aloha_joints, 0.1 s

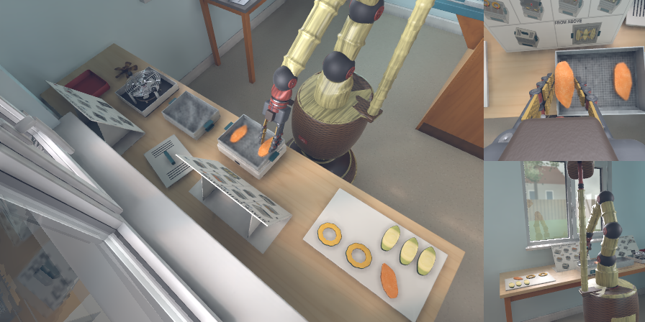R joints -1 -23 35 122 11 23 -16, 466 30 889, 40 8 -91, 14 -99 -2, 46. Torso joints 55. Base. Camera 851 485 1780, -25 -45 -86, -76 64 -11
[-0.020, -0.408, 0.617, 2.132, 0.188, 0.395, -0.277, 0.35, 0.055, 0.000, 0.000, 0.000]

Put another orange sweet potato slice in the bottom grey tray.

[0.145, -0.391, 0.644, 2.085, 0.292, 0.417, -0.529, 0.33, 0.055, 0.000, 0.000, 0.000]
